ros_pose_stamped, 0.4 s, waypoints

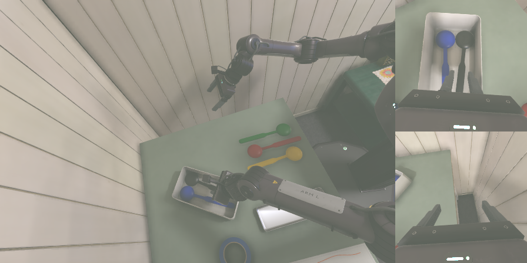R 683 -309 131, 67 6 -74, 9 -100 0, 100. L 730 71 56, 43 -23 -87, -48 -88 0, 33. Camera 647 254 879, 14 -48 -87, -97 9 -20
right_pose: {position: {x: 0.6832, y: -0.3086, z: 0.1311}, orientation: {x: -0.932, y: -0.041, z: -0.359, w: 0.017}}
right_gripper: {position: 0.1004}
left_pose: {position: {x: 0.7295, y: 0.0710, z: 0.0563}, orientation: {x: 0.939, y: -0.238, z: 0.242, w: 0.062}}
left_gripper: {position: 0.0326}

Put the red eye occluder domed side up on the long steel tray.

right_pose: {position: {x: 0.6830, y: -0.3088, z: 0.1310}, orientation: {x: -0.932, y: -0.041, z: -0.359, w: 0.017}}
left_pose: {position: {x: 0.6935, y: 0.0496, z: 0.1182}, orientation: {x: 0.948, y: -0.197, z: 0.246, w: 0.051}}
